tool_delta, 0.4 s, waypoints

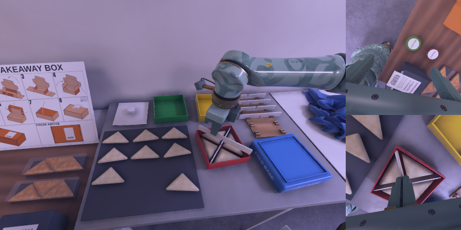R 135 388 311, 0 100 0, 57 0 82, 2. L -463 315 -68, 1 100 -1, -35 1 94, 110. Base. Head -21 46. Camera 470, 0 71 70, 100 0 0

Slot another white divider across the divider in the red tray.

R501500512502500500498 L500500500 B500500500 E501500
